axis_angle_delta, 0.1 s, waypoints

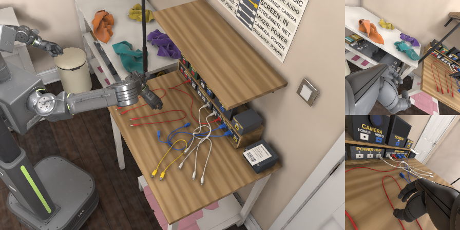R 516 -435 68, 26 -3 -97, -15 -99 -1, 23, tips 12 21 104, 20 57 105, 5 57 106, -8 34 55, -18 33 50. L 430 122 190, -21 -86 -47, -91 0 41, 9, tips 14 -24 91, 14 -56 92, 5 -37 62, -8 -34 55, -18 -33 50. Base. Camera -426 -1035 1395, 55 29 -78, 52 -86 4

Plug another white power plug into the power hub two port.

right position: 0.4 -8.3 0.5; rotation: -0.05 0.00 -1.00 10.5; gripper: 2.4; thumb: 0.0 -0.1 0.0; index: 0.0 0.0 0.0; middle: 0.0 0.1 0.0; little: 0.0 0.0 0.0
left position: 0.0 0.0 0.0; rotation: 0.56 -0.02 0.83 0.2; gripper: 0.9; thumb: -0.1 0.0 -0.1; index: 0.0 -0.1 0.0; middle: 0.0 -0.1 -0.1; ring: 0.0 0.0 0.0; little: 0.0 0.0 0.0
base: 0.0 0.0 0.0
